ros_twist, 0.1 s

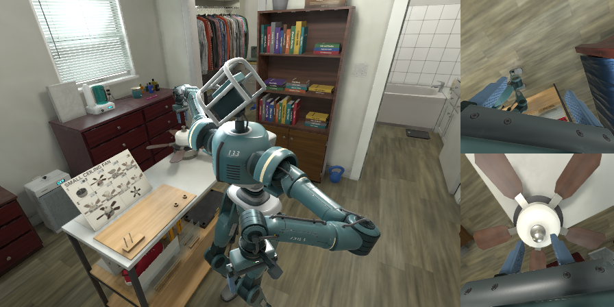R -156 -768 288, -1 0 -100, 100 4 -1, 50. L 349 370 263, 1 0 -100, 93 -36 1, 110. Base. Camera 655 651 906, -57 -66 -49, -74 67 -4

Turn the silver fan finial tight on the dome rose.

right_twist: {linear: {x: 0.029, y: 0.128, z: 0.044}, angular: {x: 0.00, y: 0.00, z: 0.00}}
right_gripper: {position: 0.050}
left_twist: {linear: {x: 0.000, y: 0.000, z: 0.000}, angular: {x: 0.00, y: 0.00, z: 0.00}}
left_gripper: {position: 0.110}
cmd_vel: {linear: {x: 0.000, y: 0.000}, angular: {z: 0.00}}
